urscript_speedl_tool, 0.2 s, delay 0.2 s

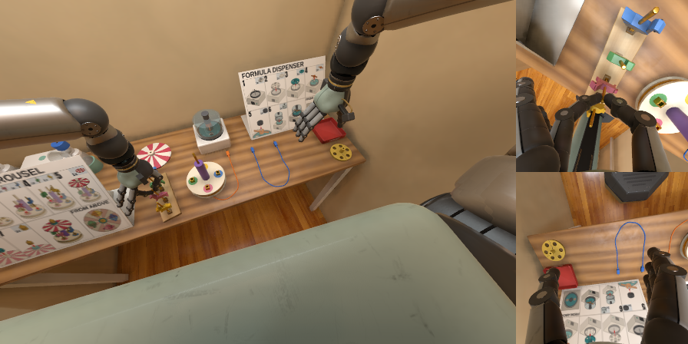R 201 403 407, 0 100 0, -96 0 -27, 126, tips 0 -75 145, 23 74 147, 0 74 147, -23 74 147. L -373 553 257, -5 100 -7, 63 9 77, 1, tips 0 11 144, 23 -97 134, 0 -7 146, -23 -95 136. Base. Camera 670, 0 86 52, 100 0 0

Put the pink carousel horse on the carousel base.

speedl(in_tool([0.000, 0.000, 0.000, 0.00, 0.00, 0.00]), a=5) # right
rq_move(0) # right
set_thumb([0.000, 0.000, 0.000]) # right
set_index([0.000, 0.000, 0.000]) # right
set_middle([0.000, 0.000, 0.000]) # right
set_ring([0.000, 0.000, 0.000]) # right
speedl(in_tool([0.000, -0.009, -0.064, 0.00, 0.00, 0.00]), a=5) # left
rq_move(255) # left
set_thumb([0.000, 0.000, 0.000]) # left
set_index([0.000, 0.005, 0.002]) # left
set_middle([0.000, 0.000, 0.000]) # left
set_ring([0.000, 0.000, 0.000]) # left
set_base([0.000, 0.000, 0.00])
